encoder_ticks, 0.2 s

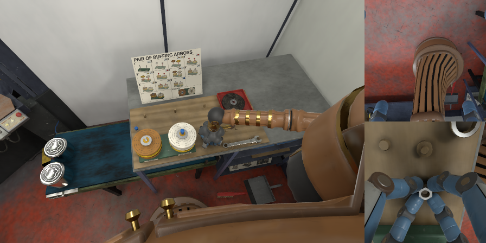R joints 74 59 -130 110 -136 70 107, 448 -287 32, 0 0 -100, -64 77 0, 16, tips 0 -18 178, 18 -1 178, -1 18 178, -18 0 178. L joints 43 72 94 128 107 98 -135, -32 668 359, 0 0 -100, 82 58 0, 195, tips 0 110 179, 110 0 179, 0 -110 179, -110 0 179. Torso joints 641. Base. Head -17 60. Camera 98 -18 989, 47 -15 -87, -29 -96 0
2893,2714,566,3302,495,2846,3263,16,0,-18,178,18,-1,178,-1,18,178,-18,0,178,2536,2867,3119,3506,3263,3161,509,195,0,110,179,110,0,179,0,-110,179,-110,0,179,641,0,0,2048,1853,2733

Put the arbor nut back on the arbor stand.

2895,2725,574,3325,504,2861,3269,0,0,-9,173,7,0,172,0,7,172,-7,0,172,2536,2867,3119,3505,3263,3161,509,195,0,110,179,110,0,179,0,-110,179,-110,0,179,642,0,0,2048,1853,2733
